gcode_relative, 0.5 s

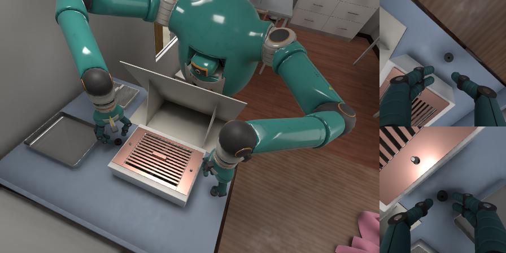R 554 -160 55, 5 0 -100, 85 -52 4, 36, tips 0 -27 146, 12 26 146, -12 26 147. L 555 214 90, 0 -1 -100, 75 66 -1, 32, tips 0 25 146, 12 -24 146, -12 -24 146. Base. Camera 784 192 606, -58 -20 -79, -44 89 10

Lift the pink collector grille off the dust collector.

T1 G91 G1 X-0.1 Y-1.4 Z38.6 A6.1 B-6.0 C-30.9 S36.1
T2 G91 G1 X0.8 Y-120.1 Z33.3 A-0.1 B0.0 C-21.9 S32.6
